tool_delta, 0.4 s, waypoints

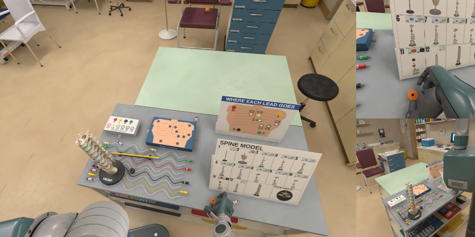R 132 948 174, -35 87 36, 72 0 70, 24, tips 17 20 106, 16 73 108, 6 44 74, -10 40 66, -21 39 60. Base. Camera 969, -4 82 58, 100 5 0

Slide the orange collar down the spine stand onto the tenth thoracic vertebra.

R495500527500500500501t500500500i500500500m500500500r499500500l500500500
